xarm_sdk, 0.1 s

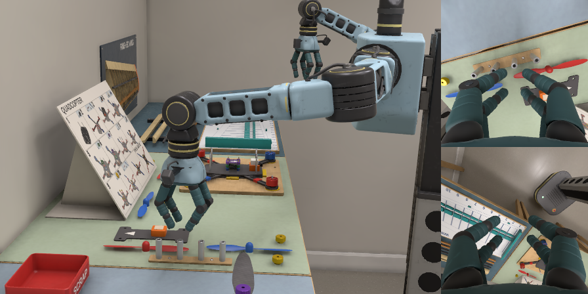R 326 -422 255, 0 0 -100, -70 71 0, 42, tips 19 -29 131, 19 29 131, -19 29 131, -19 -29 131. L 393 552 80, 0 0 -100, 100 0 0, 22, tips 19 19 131, 19 -19 131, -19 -18 131, -19 19 131. Base. Camera 9 1534 509, 29 -92 -26, -95 -31 2
right.set_servo_cartesian([325.6, -422.2, 254.6, -179.8, 0.0, -135.4])
right.set_gripper_position(319)
right.move_thumb(18.6, -29.2, 130.6)
right.move_index(18.6, 29.0, 131.4)
right.move_middle(-18.6, 29.0, 131.4)
right.move_ring(-18.6, -28.9, 131.4)
left.set_servo_cartesian([393.2, 551.9, 80.0, -179.8, 0.1, 89.9])
left.set_gripper_position(168)
left.move_thumb(18.5, 19.2, 131.3)
left.move_index(18.6, -19.0, 130.9)
left.move_middle(-18.6, -18.4, 130.7)
left.move_ring(-18.6, 18.7, 131.0)
base.move(0.0, 0.0, 0.0)

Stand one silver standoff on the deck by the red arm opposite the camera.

right.set_servo_cartesian([325.5, -422.1, 254.7, -179.9, 0.1, -135.4])
right.move_thumb(18.6, -29.9, 131.2)
right.move_index(18.6, 29.3, 131.4)
right.move_middle(-18.6, 29.3, 131.4)
right.move_ring(-18.6, -29.3, 131.4)
left.set_servo_cartesian([393.7, 551.3, 74.3, -179.8, 0.1, 89.9])
left.set_gripper_position(172)
left.move_thumb(18.5, 19.4, 131.3)
left.move_index(18.6, -19.5, 130.9)
left.move_middle(-18.6, -18.8, 130.8)
left.move_ring(-18.6, 19.1, 131.1)
base.move(0.2, 0.1, 0.0)
